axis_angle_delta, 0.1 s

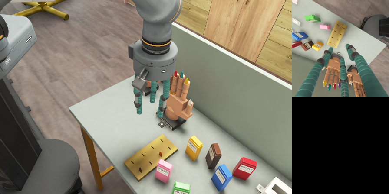R 611 -106 216, 0 0 -100, -89 -45 0, 52. Base. Camera 625 -529 682, -5 70 -71, 99 11 4

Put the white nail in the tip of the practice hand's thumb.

position: 0.1 0.0 0.0; gripper: 8.8
base: 0.0 0.0 0.0
